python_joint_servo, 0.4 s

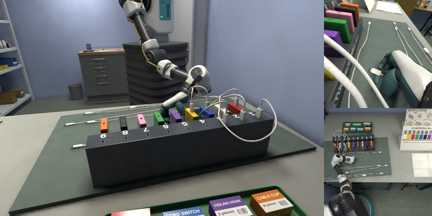R joints 27 0 55 -44 -95 147, 481 -374 9, 31 -35 -89, -72 -69 2, 8, tips 18 31 106, 18 64 108, 6 44 74, -10 40 66, -21 39 60. Torso joints 437. Base. Camera 918 -809 347, -68 62 -39, 68 74 -2
arm.servo_j([0.463, -0.006, 0.959, -0.773, -1.654, 2.573])
arm.gripper.move(0.008)
arm.move_thumb(0.018, 0.031, 0.106)
arm.move_index(0.018, 0.064, 0.108)
arm.move_middle(0.006, 0.044, 0.074)
arm.move_ring(-0.010, 0.040, 0.066)
arm.move_little(-0.021, 0.039, 0.060)
torso.move(0.437)
base.move(0.000, 0.000, 0.000)

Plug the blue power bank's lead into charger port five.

arm.servo_j([0.463, -0.004, 0.962, -0.771, -1.655, 2.571])
arm.gripper.move(0.005)
arm.move_thumb(0.017, 0.035, 0.107)
arm.move_index(0.018, 0.060, 0.108)
arm.move_ring(-0.011, 0.041, 0.066)
arm.move_little(-0.021, 0.040, 0.059)
